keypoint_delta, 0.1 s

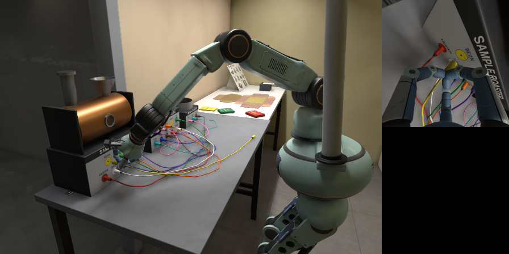R -268 438 824, -55 78 29, 7 -30 95, 1, tips 0 -8 133, 7 4 130, -7 7 134. Base. Camera 534, 0 34 94, 100 1 0

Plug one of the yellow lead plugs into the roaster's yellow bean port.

R489498501505501508505504499t500505496i498499498m507494494 B500500500
